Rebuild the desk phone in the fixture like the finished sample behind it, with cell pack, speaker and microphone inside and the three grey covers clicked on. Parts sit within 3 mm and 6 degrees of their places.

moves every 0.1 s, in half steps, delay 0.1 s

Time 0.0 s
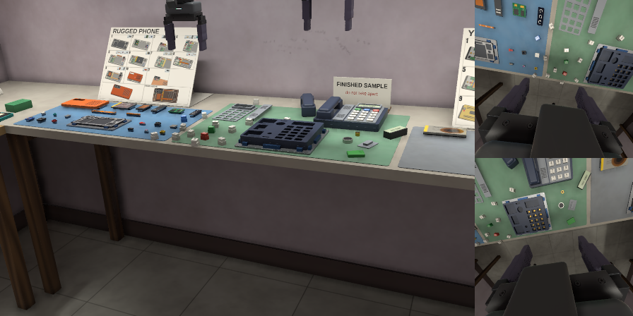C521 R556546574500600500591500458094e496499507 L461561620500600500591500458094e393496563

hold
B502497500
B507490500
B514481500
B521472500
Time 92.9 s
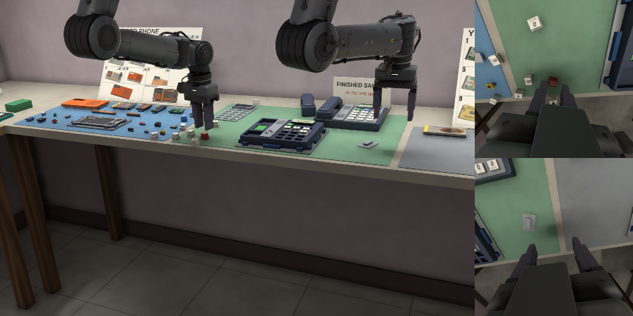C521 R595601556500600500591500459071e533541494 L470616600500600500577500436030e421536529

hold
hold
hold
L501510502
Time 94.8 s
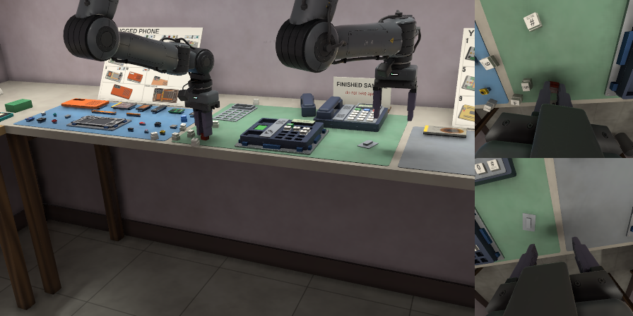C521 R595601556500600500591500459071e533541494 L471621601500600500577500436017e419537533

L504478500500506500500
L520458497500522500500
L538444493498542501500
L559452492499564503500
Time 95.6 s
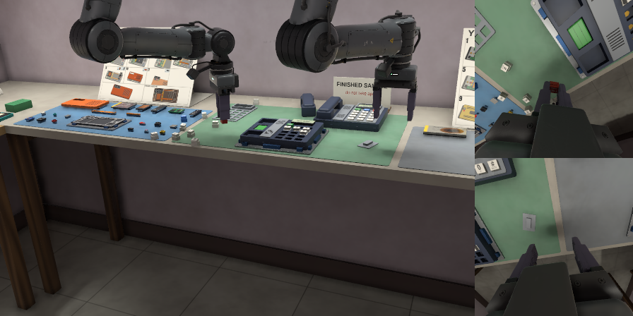C521 R595601556500600500591500459071e533541494 L488608598498600501521502402017e420540543

L584500488501592502500
L583500489503592501500
L587500489503590501500
L584500488503590501500
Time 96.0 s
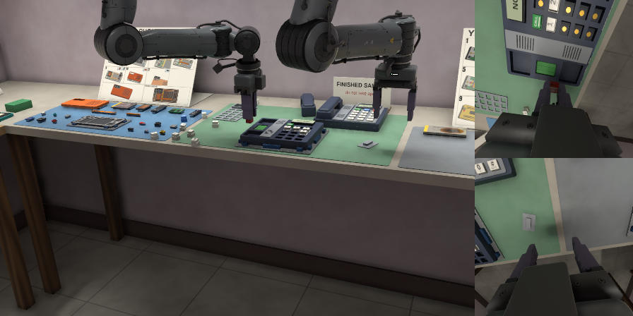C521 R595601556500600500591500459071e533541493 L507608596498600505451503413017e429544557

L584500488504592500500
L584500488503592498500
L583500489502590499500
L583500487501590497500
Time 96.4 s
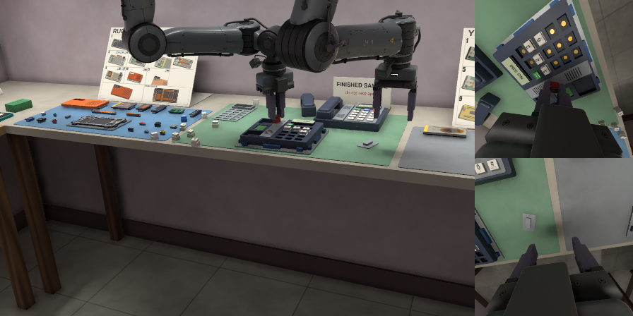C521 R595601556500600500591500459071e533541493 L528608593503600508403505475017e447545574

L580498489502586496500
L563500492502570496500
L545504493501550497500
L525512494499528498500
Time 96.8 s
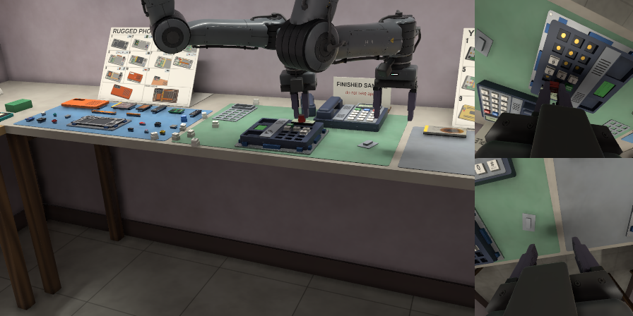C521 R595601556500600500591500459071e533541493 L544609591509599506406506534017e459541586

L509516499
L500516500
L498512501500500500500
L500506500
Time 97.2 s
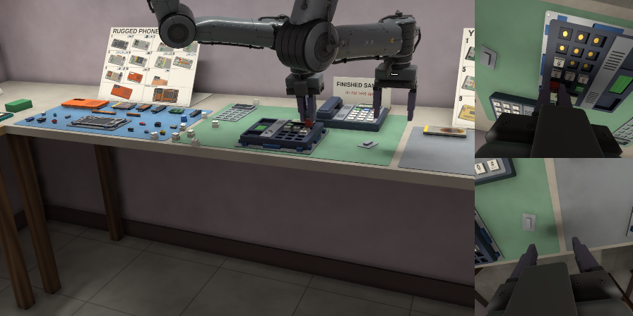C521 R595601556500600500591500459071e533541494 L546612591510599505409507542017e460540589

hold
L500500500
hold
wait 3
L500504500
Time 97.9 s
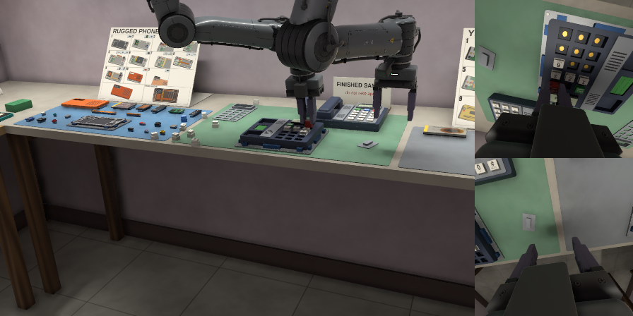C521 R595601556500600500591500459071e533541494 L546612591510599505409507542017e460540589

L498508501498500501500
L497508499
L500506500498500504500
L501508502496500512500
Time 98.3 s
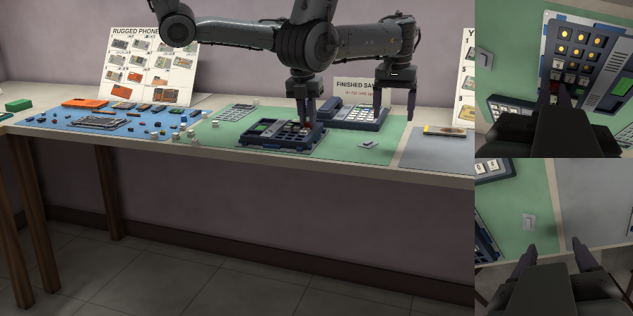C521 R595601556500600500591500459071e533541494 L546614591509600504409507542017e461539589

L502508503493500519500
L501510502494500513500
L500510500
L498508501
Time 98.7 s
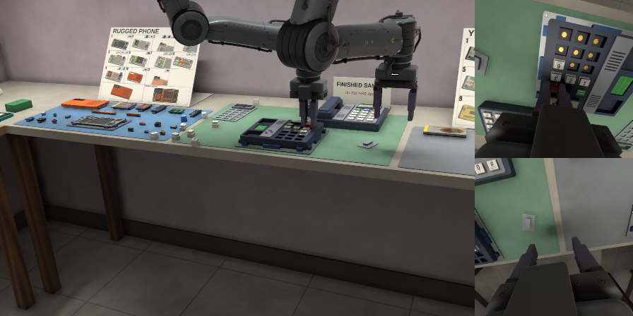C521 R595601556500600500591500459071e533541494 L546616591499600499409500542017e468538587

hold
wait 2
L500500500500500500510
L500500500500500500506
hold
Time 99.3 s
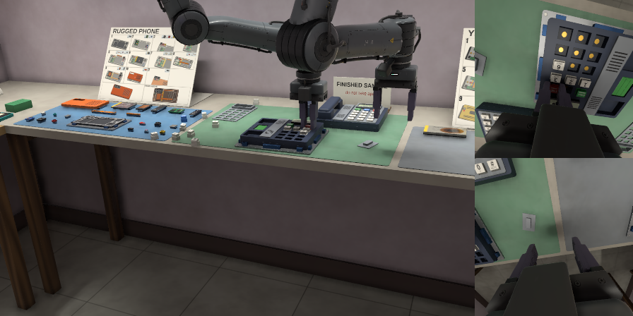C521 R595601556500600500591500459071e533541494 L546616591500600500409500542017e468538587

hold
hold
L500498500
hold
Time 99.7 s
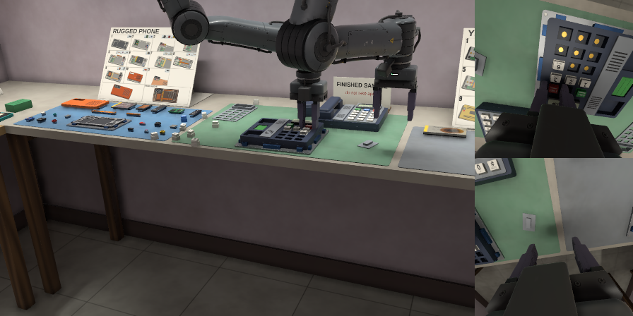C521 R595601556500600500591500459071e533541494 L546616591500600500409500542027e468538587

hold
L500498500
L500490500
L494480501500496500503
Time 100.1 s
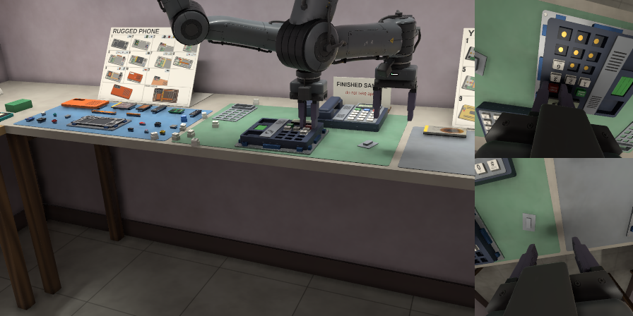C521 R595601556500600500591500459071e533541494 L546616591500600500409500542023e468538587

L475478513500480500500
L451482528500462500500e457524456
L419492545500440500500e432530439
L397498554500422500500
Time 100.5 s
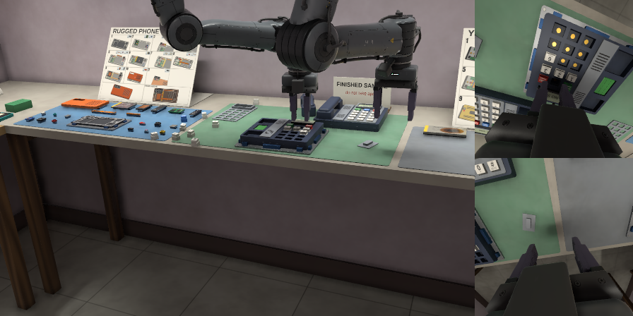C521 R595601556500600500591500459071e533541494 L536611597500600499401500514026e459543578

L387502560501416502500
L388502562501416502500
L389500561500416500500
L389500561500414500500
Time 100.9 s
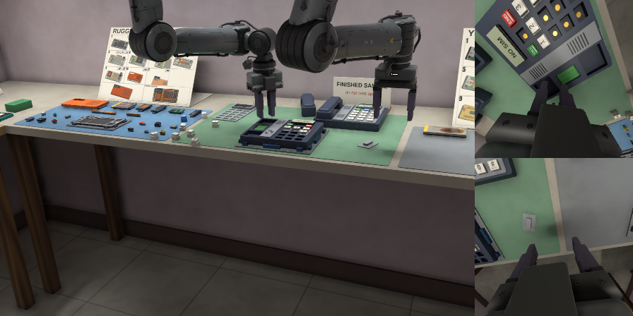C521 R595601556500600500591500459071e533541494 L513611609500600499409500458026e447546568

L389500561501414502500
L391500560501416502500
L398506555501422502500
L413514549501432502500
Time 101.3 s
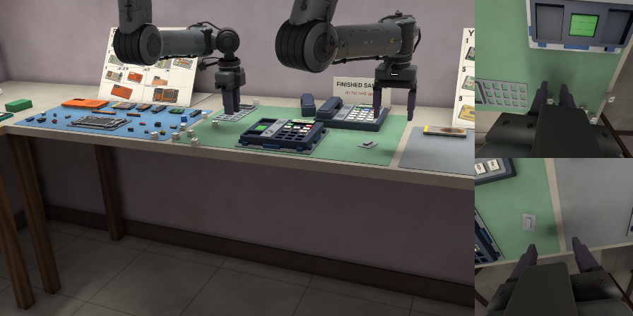C521 R595601556500600500591500459071e533541494 L488612622500600499454500411026e439546557

L442520535501454502500
L471522518500476500500
L490512506502492499500
L498504501
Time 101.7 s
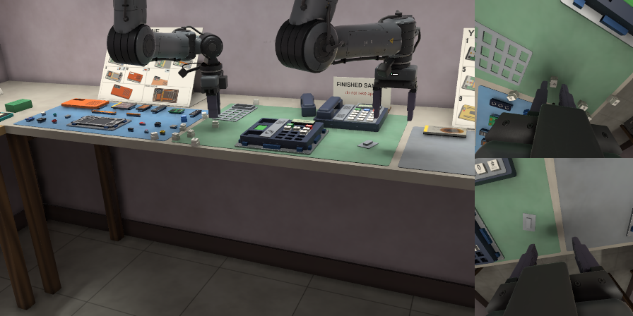C521 R595601556500600500591500459071e533541494 L477616628500600499483499401026e435545556

hold
hold
hold
hold
L503510501500498500500
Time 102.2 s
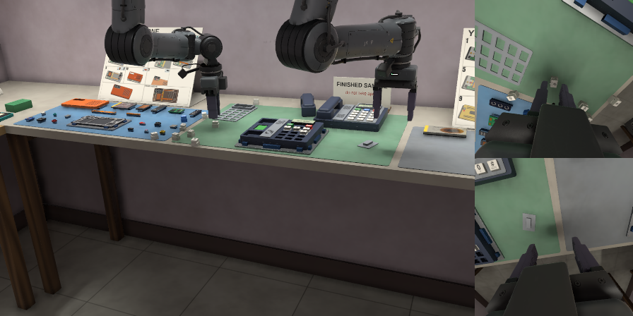C521 R595601556500600500591500459071e533541494 L477616628500600500483500402026e434545557

L503520501
L502522499500498500500
L500520500
L500512500
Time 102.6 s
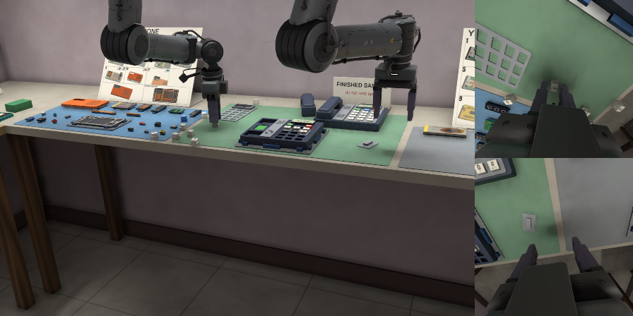C521 R595601556500600500591500459071e533541494 L478620628500600500484500401026e431545559

L500504500
hold
L501500497500500500483
hold
L500500500
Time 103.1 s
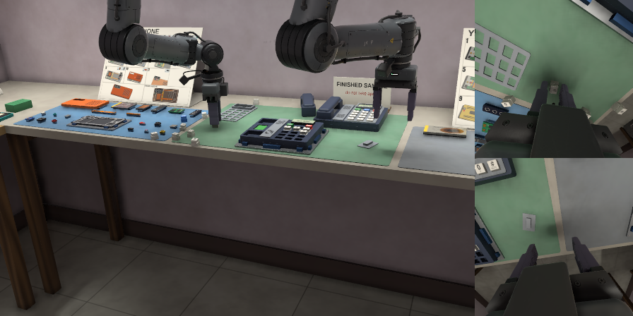C521 R595601556500600500591500459071e533541494 L478621628500600500484500401026e430545560

hold
hold
hold
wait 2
L500496500500500500506
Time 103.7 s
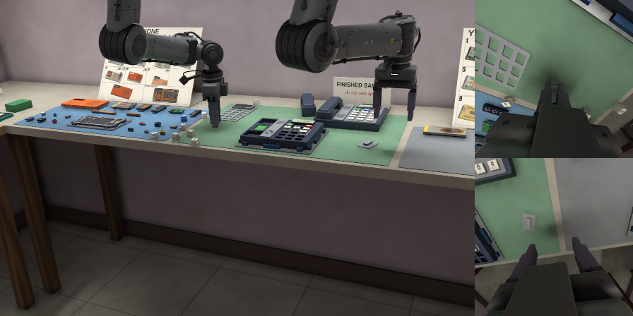C521 R595601556500600500591500459071e533541494 L478621628500600500484500401013e430545560

L500488500
L506474494500492500500
L513460487498482501500
L531456470498458501500
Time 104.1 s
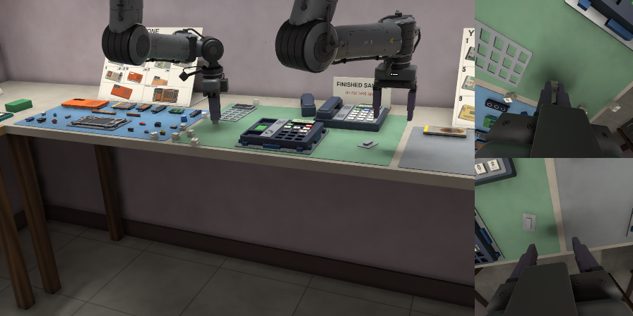C521 R595601556500600500591500459071e533541494 L479615627500600500491500400013e435545555

L546460453498434501500
L557474439497420502500
L562488436497412502500
L564498435498408501500
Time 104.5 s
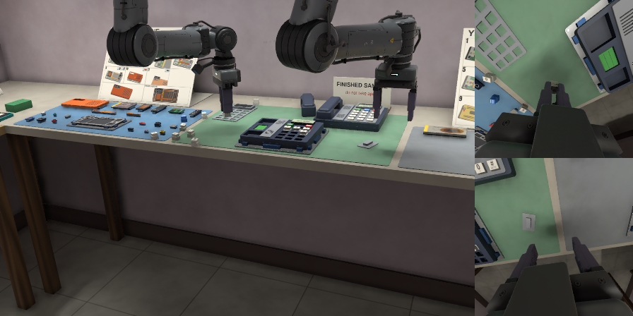C521 R595601555500600500591500459071e533541494 L489609616500600498540498409013e438545548

L565500434497408499500
L565500434496408498500
L567500433496408498500
L565500434496408498500
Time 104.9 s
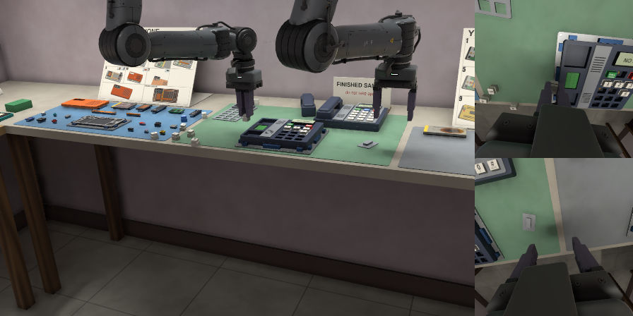C521 R595601556500600500591500459071e533541494 L504609601502600496590497457013e434544547

L564500435498406497500
L565500434498406497500
L565500434498408497500
L565500434499408494500
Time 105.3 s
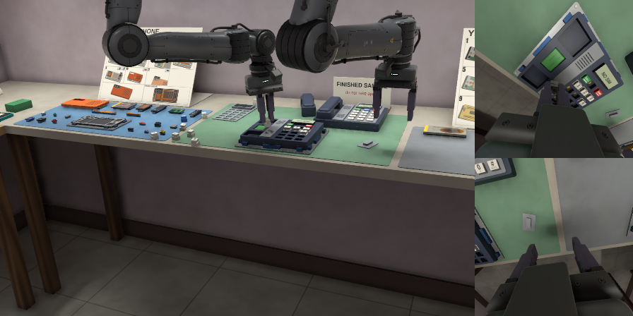C521 R595601556500600500591500459071e533541494 L518609587506600497596495528013e433544550

L564502435499408494500
L558506438500414496500
L552508447501426497500
L535506465501450497500
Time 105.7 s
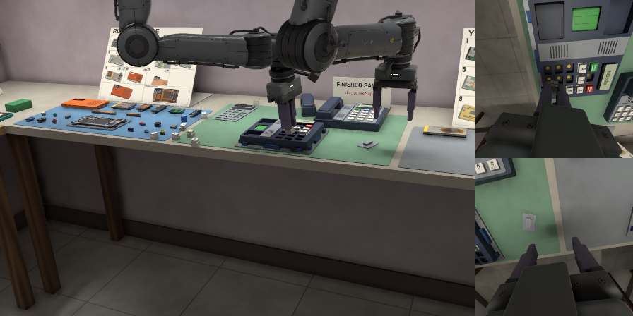C521 R595601556500600500591500459071e533541494 L532610573510599503557492581013e440546555

L517504482502474499500
L506506494500490500500
L502510499
hold
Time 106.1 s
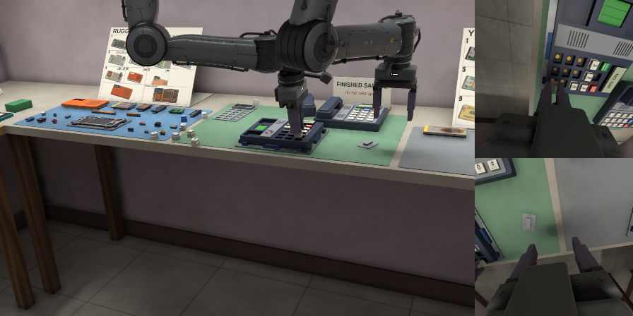C521 R595601556500600500591500459071e533541494 L536612569510599505541491591013e446546555

hold
hold
hold
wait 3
L500504500500498500500
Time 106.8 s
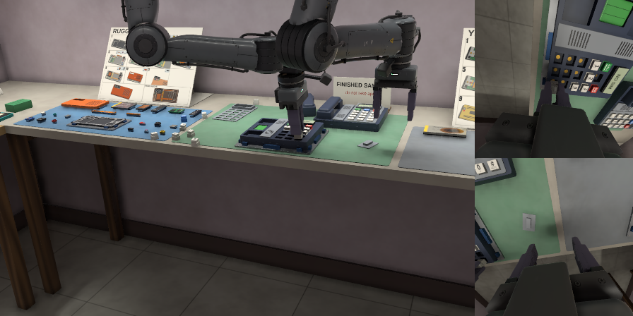C521 R595601556500600500591500459071e533541494 L536612569510599505542491591013e446546554

L500508500
L499508498
L497506499499500503500
L500508500496500512500
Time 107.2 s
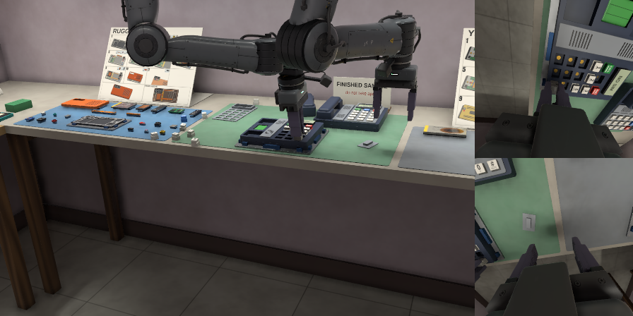C521 R595601556500600500591500459071e533541494 L536614569510599505541491591013e447546553

L503508501491500520500
L503510501
L501510502498500504500
L500508500
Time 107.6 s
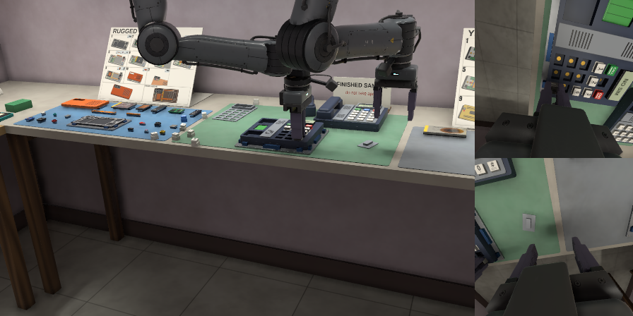C521 R595601556500600500591500459071e533541494 L536616569500600501541499591013e453545555

L500502500
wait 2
L500500500500500500510
L500500500500500500506
hold
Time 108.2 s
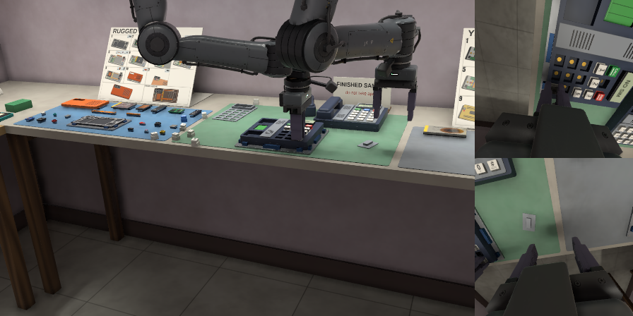C521 R595601556500600500591500459071e533541494 L536616569500600501541500591013e453545555

hold
hold
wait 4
L500498500
L500496500
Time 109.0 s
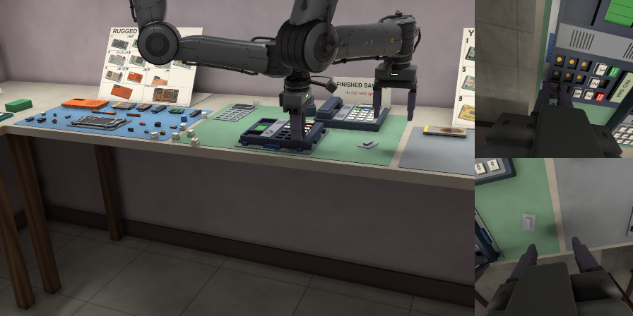C521 R595601556500600500591500459071e533541494 L536616569500600501541500591019e453545555

L500490500
L494482501500504500511
L472478508500518500500
L447482516500532500500
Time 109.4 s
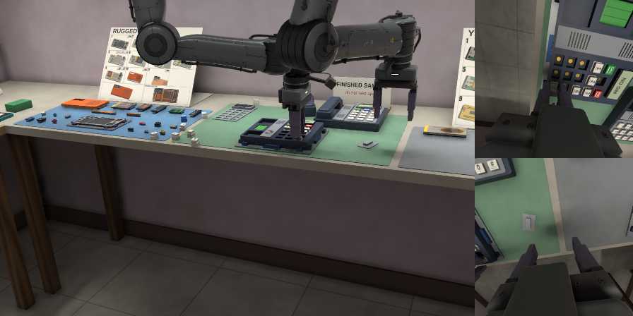C521 R595601556500600500591500459071e533541494 L535613569500600501544499590019e452546557

L416492523500550500500
L395498527498564501500
L385500530500570500500
L384502533500572500500
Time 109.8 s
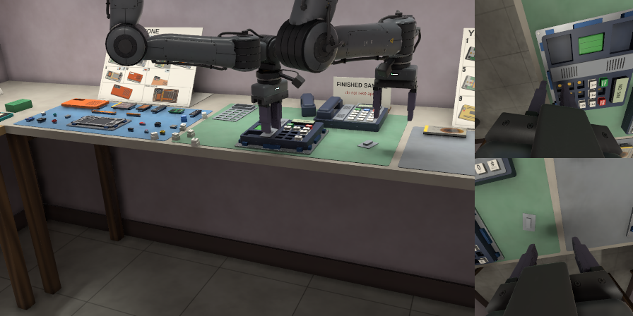C521 R595601556500600500591500459071e533541494 L515611575500600500577500564030e433545558

L384502533500572500500
L385500530500572500500
L385500530501572502500
L387502534501570502500
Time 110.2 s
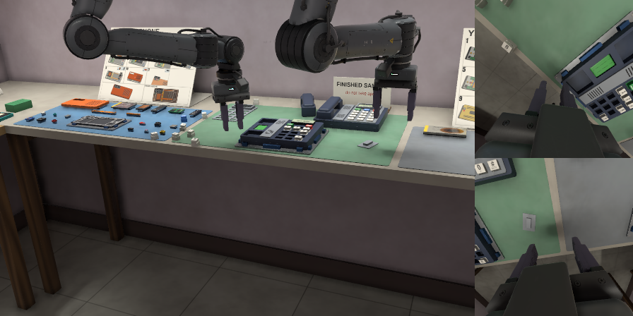C521 R595601556500600500591500459071e533541494 L489611582501600500599499513030e412538545

L393508532501566502500
L405516528501558502500e505472431
L434520519500538500500e507486465
L464522510500520500500e502496492
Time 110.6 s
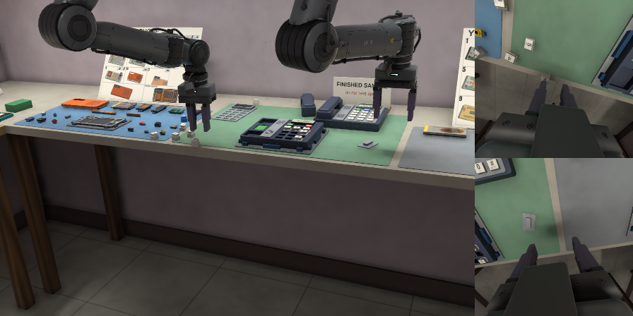C521 R595601555500600500591500459071e533541494 L467613588500600500594500467030e410530525

L487514506e497500502
L498504501501502502500e498500504
Le499500503
L500500500500500500500
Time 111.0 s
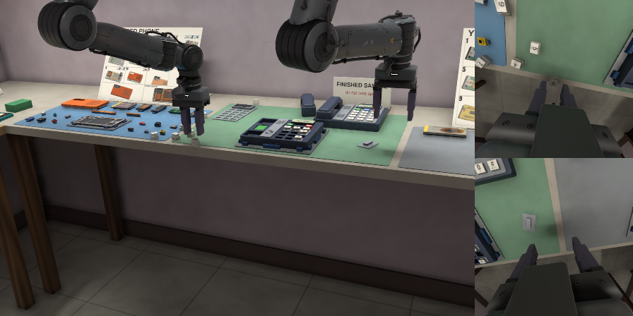C521 R595601556500600500591500459071e533541494 L464616589500600500592500462030e410529524

hold
L500500500
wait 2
L501504502505500497500
L501510502511498495500e451488528
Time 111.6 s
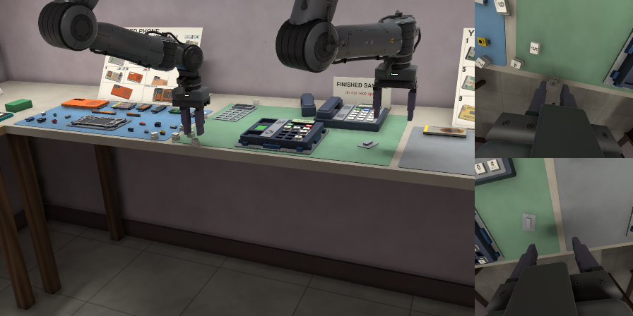C521 R595601556500600500591500459071e533541494 L464616589500600500592500462030e410529524

L499518498517498494500
L498524501521498492500
L498520501515498493500
L502512499
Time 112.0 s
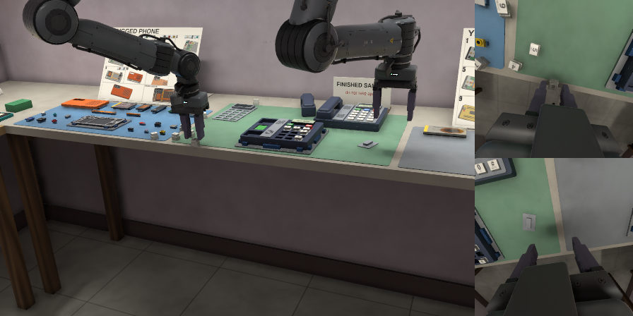C521 R595601556500600500591500459071e533541494 L464620589505599514593501463030e397525533

hold
hold
L498500501500500500483
hold
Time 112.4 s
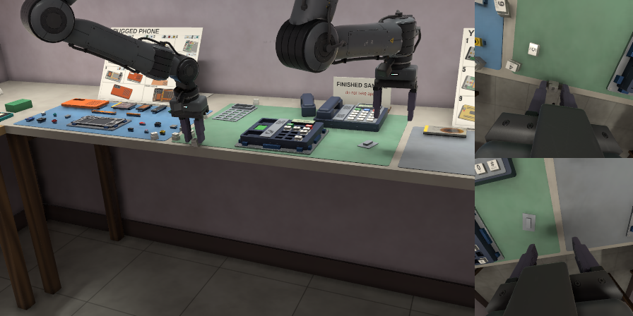C521 R595601556500600500591500459071e533541494 L464621589506599515593500463030e397525533

hold
hold
hold
hold
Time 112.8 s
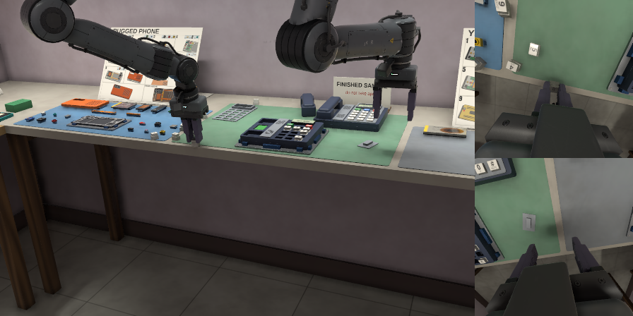C521 R595601556500600500591500459071e533541494 L464621589506599515593500463017e397525533

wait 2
L500490500
L503478501
L509460499
L523446495
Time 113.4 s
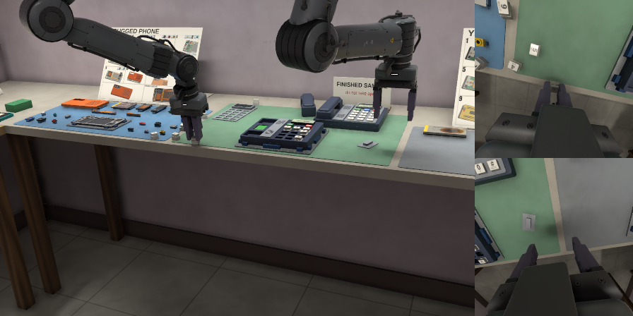C521 R595601556500600500591500459071e533541494 L465618589506599515593500463017e396524532

L555454490497502499500
L589472485495502499500e522538559
L612488483495502499500e540552581
L618498482496504498500e561556580
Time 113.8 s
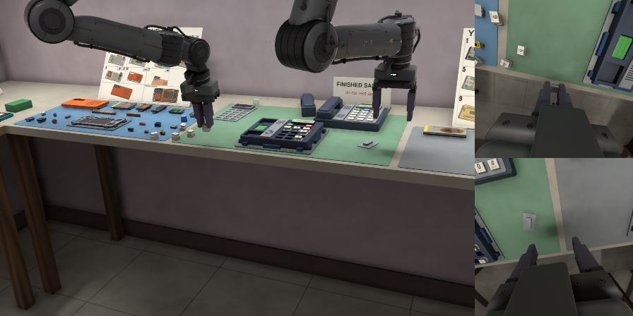C521 R595601555500600500591500459071e533541494 L476609587506599513593499463017e397528540

L622500477493504497500e577554565
L623500474493502497500e590548551
L622500477495502496500
L621500475493504497500
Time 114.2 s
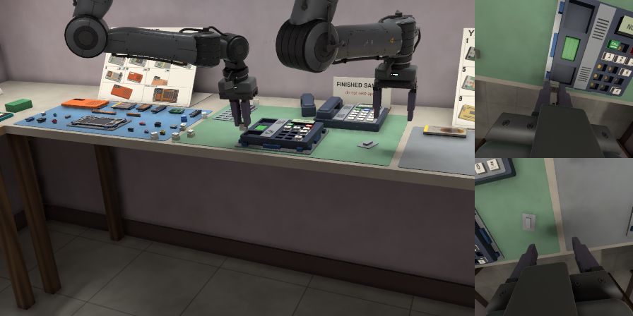C521 R595601556500600500591500459071e533541493 L503609583508599509592496461017e413540556

L611498479
L597498483497502499500
L565506488499502498500
L533512492499502498500
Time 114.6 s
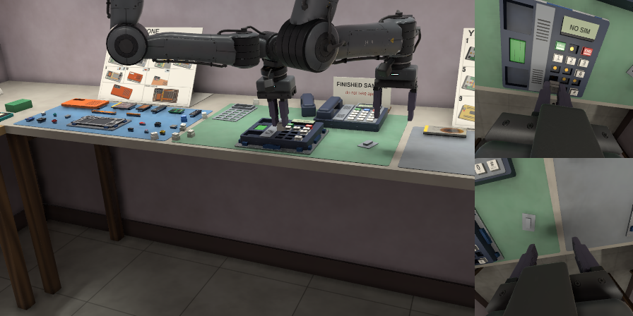C521 R595601556500600500591500459071e533541493 L528609578509599506591494459017e435545561

L510514496
L502512499
L500506500
hold
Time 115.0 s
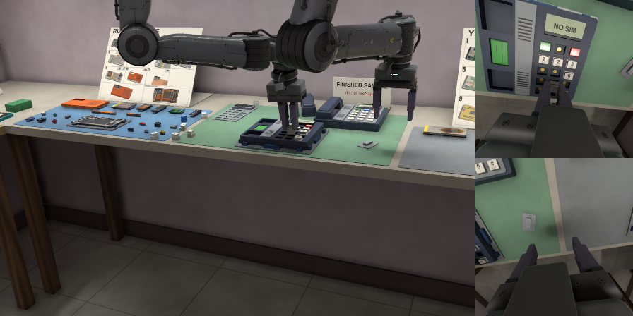C521 R595601556500600500591500459071e533541494 L532612577510599505591493458017e440546559

hold
hold
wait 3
L500506500499500498500
L500510500
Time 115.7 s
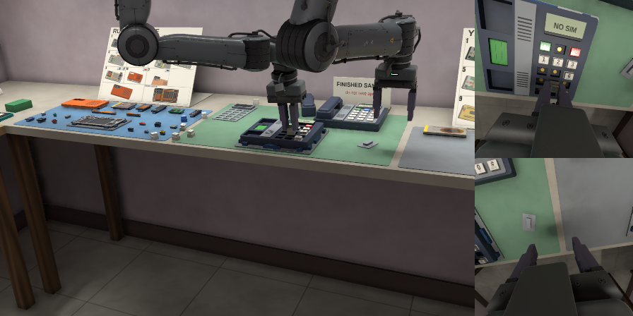C521 R595601556500600500591500459071e533541494 L532612577510599505591493458017e440546559

L499508498
L498506501499500503500
L501508502496500512500
L503508501493500519500
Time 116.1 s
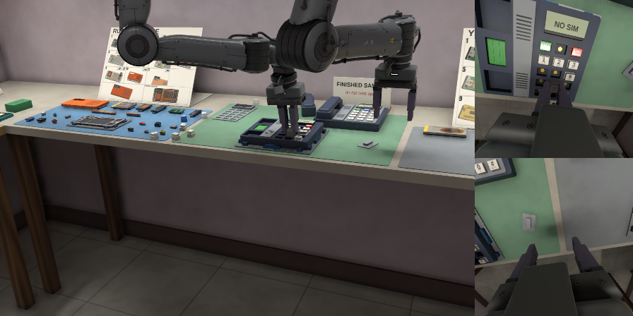C521 R595601556500600500591500459071e533541494 L532614577510599505591493458017e440546558

L504510502494500513500
L501510502
L501506502
hold
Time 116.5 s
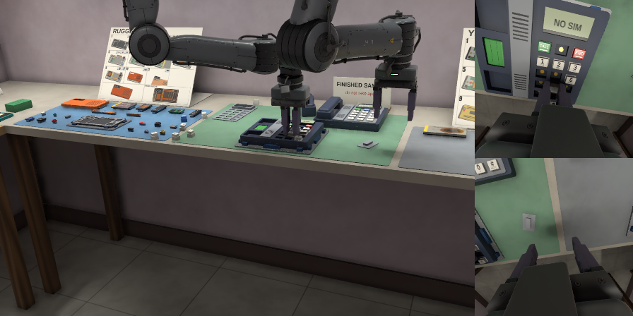C521 R595601555500600500591500459071e533541494 L532616577501600500591500459017e446546558

hold
L500502500500500500510
L501500502500500500506
hold
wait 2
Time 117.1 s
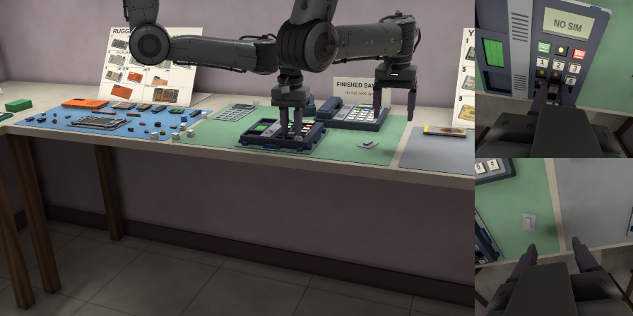C521 R595601556500600500591500459071e533541494 L533616578500600500591500459023e446546559

hold
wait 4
L499494498
L497484499
L484480508500500500503
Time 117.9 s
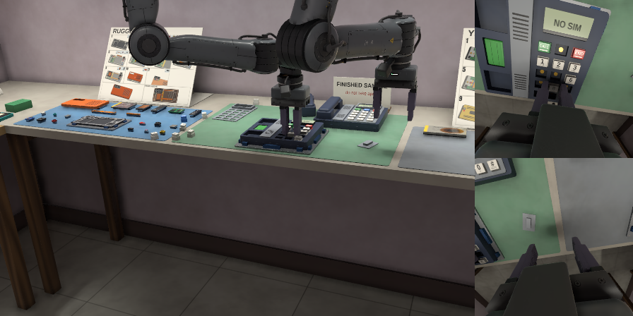C521 R595601556500600500591500459071e533541494 L532615577501600500591500459023e445546559

L461480517
L432486530
L403496541
L387500548500502500500
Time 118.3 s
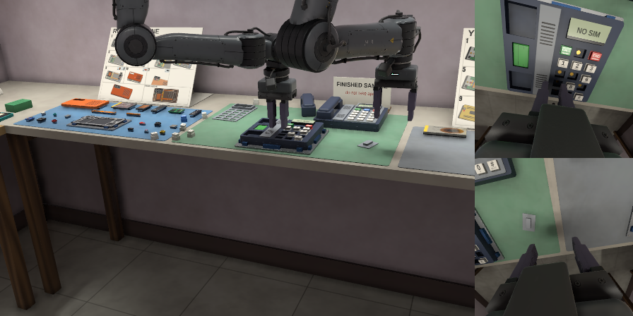C521 R595601556500600500591500459071e533541494 L521611583501600500591500459026e438545559

L382500549
L383500550
L386500551
L386502551501502502500
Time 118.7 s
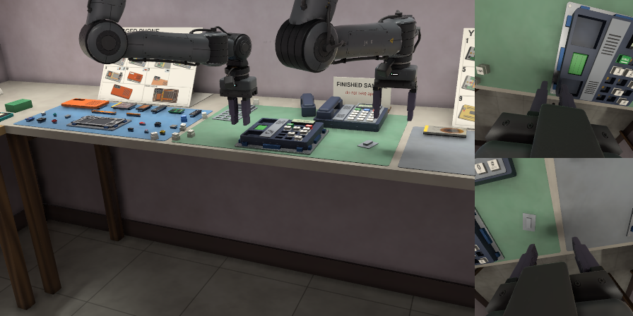C521 R595601556500600500591500459071e533541494 L495611594501600500591499458026e422541546

L384502552
L388504550
L396510545
L422518534500502500500
